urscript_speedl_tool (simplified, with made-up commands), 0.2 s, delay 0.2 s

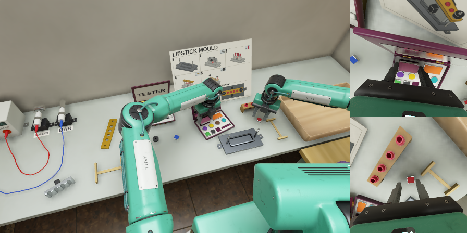R 413 849 651, -1 100 0, 90 1 -44, 40. L 144 852 634, -2 100 0, 89 2 46, 55. Base. Camera 886, 0 80 61, 100 0 0

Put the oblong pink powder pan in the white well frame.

right: speedl(in_tool([0.000, -0.003, 0.002, 0.00, 0.00, 0.00]), a=5)
right: rq_move(162)
left: speedl(in_tool([-0.002, -0.004, 0.001, 0.00, 0.00, 0.00]), a=5)
left: rq_move(138)
set_base([0.000, 0.000, 0.00])
